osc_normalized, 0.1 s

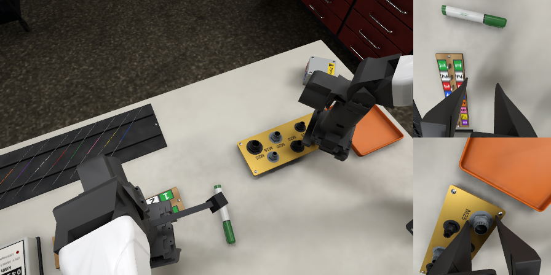R 364 -197 33, 0 -1 -100, -86 -51 1, 47. L 332 247 103, 0 -1 -100, -94 34 -1, 51. Camera 241 217 612, 42 -23 -88, -52 -85 -3

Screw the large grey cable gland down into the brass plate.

[-0.005, 0.003, -0.001, 0.004, 0.000, 0.177, -0.26, 0.000, 0.000, 0.000, 0.000, 0.000, 0.000, -0.36]
